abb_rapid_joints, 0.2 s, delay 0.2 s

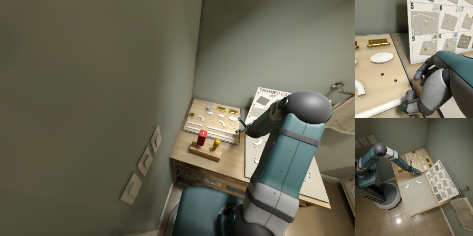R joints 11 46 113 -17 46, 619 -73 71, 24 40 -89, 68 -72 -14, 15, tips 17 26 106, 17 67 108, 6 44 74. Torso joints 691. Base. Camera 13 194 837, 60 18 -78, 28 -96 0
MoveAbsJ [11.0,46.0,113.3,-16.9,46.1], vmax, fine, tool0;
g_MoveTo 14.6;
Set_thumb [17.0,26.0,106.2];
Set_index [17.5,67.5,107.5];
Set_middle [6.4,43.6,74.2];
Set_torso [691.0];
Set_base [0.0,0.0,0.0];

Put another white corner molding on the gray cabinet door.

MoveAbsJ [3.1,52.1,105.3,-20.3,40.4], vmax, fine, tool0;
g_MoveTo 9.8;
Set_thumb [17.4,30.3,104.7];
Set_index [18.7,60.6,105.2];
Set_middle [6.4,43.6,73.3];
